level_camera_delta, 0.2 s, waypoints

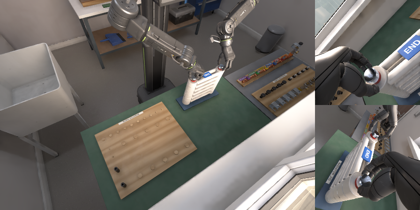R 212 611 578, -1 100 0, 95 1 30, 22, tips 12 21 104, 20 56 105, 4 56 105, -8 33 49, -18 33 45. L 390 613 674, -1 100 0, -42 -1 91, 37, tips 12 -15 105, 20 -64 106, 5 -64 105, -8 -33 56, -18 -33 50. Base. Camera 1642, 2 84 54, 100 -2 0

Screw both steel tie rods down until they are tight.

R499500499499534499485t504524491i498487496m500486494r500501499l500501499 L500500500500500500501t500499499i500500499m500499500r500500500l500500500
